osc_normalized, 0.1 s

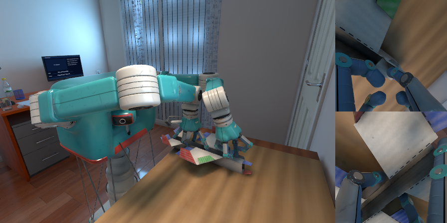R 374 62 843, 0 0 -100, 17 99 -1, 26, tips 0 -21 122, 84 0 118, 0 19 122, -82 0 119. L 557 35 866, 36 11 -92, 12 98 16, 6, tips 0 0 124, 20 0 91, 0 -20 91, -19 0 91. Base. Camera 615 -522 1220, -48 81 -34, 87 50 -3

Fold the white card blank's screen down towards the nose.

[0.000, 0.000, 0.000, 0.000, 0.000, 0.000, 0.81, 0.000, 0.000, 0.000, 0.000, 0.000, 0.000, 0.000, 0.000, 0.000, 0.000, 0.000, 0.000, 0.016, 0.000, 0.014, -0.027, 0.069, 0.017, 0.91, 0.000, 0.000, 0.000, 0.000, 0.000, 0.000, 0.000, 0.000, 0.000, 0.000, 0.000, 0.000, 0.000, 0.000, 0.000]
